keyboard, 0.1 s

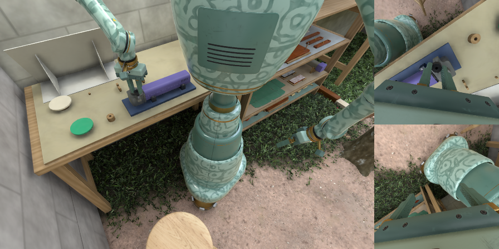R 478 764 505, -40 89 22, -89 -32 -31, 110. L -220 516 617, 0 100 1, -98 0 22, 23. Base. Camera 1408, -1 77 64, 100 1 0

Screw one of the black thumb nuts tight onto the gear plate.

L> f5 x8
